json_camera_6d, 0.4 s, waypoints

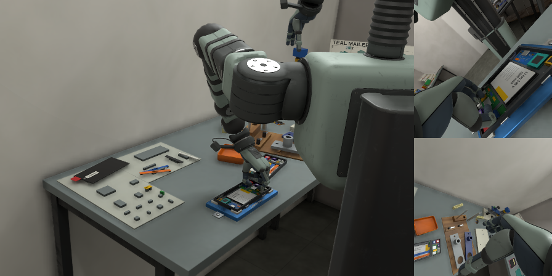R 255 -271 1255, -5 92 38, -9 -38 92, 81, tips 13 -10 103, 18 89 104, 3 90 105, -11 90 102. L 138 145 1238, -2 96 29, -76 -21 61, 10, tips 15 -23 90, 15 -55 91, 6 -36 60, -8 -34 54. Base. Camera 618, 5 -92 -38
{"right": {"position": [0.255, -0.271, 1.255], "rotation": [-0.995, -0.012, -0.100, -0.088, -0.384, 0.919], "gripper": 0.081, "thumb": [0.013, -0.010, 0.103], "index": [0.018, 0.089, 0.104], "middle": [0.003, 0.090, 0.105], "ring": [-0.011, 0.090, 0.102]}, "left": {"position": [0.138, 0.145, 1.238], "rotation": [-0.644, 0.212, -0.735, -0.765, -0.206, 0.611], "gripper": 0.010, "thumb": [0.015, -0.023, 0.090], "index": [0.015, -0.055, 0.091], "middle": [0.006, -0.036, 0.060], "ring": [-0.008, -0.034, 0.054]}, "base": [0.000, 0.000, 0.000]}

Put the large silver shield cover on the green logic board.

{"right": {"position": [0.255, -0.271, 1.255], "rotation": [-0.995, -0.011, -0.100, -0.088, -0.385, 0.919], "gripper": 0.081, "thumb": [0.013, -0.010, 0.103], "index": [0.018, 0.089, 0.104], "middle": [0.003, 0.090, 0.105], "ring": [-0.011, 0.090, 0.102]}, "left": {"position": [0.138, 0.139, 1.236], "rotation": [-0.644, 0.211, -0.735, -0.765, -0.204, 0.611], "gripper": 0.009, "thumb": [0.015, -0.024, 0.091], "index": [0.014, -0.055, 0.091], "middle": [0.006, -0.036, 0.061], "ring": [-0.008, -0.034, 0.054]}, "base": [0.000, 0.000, 0.000]}
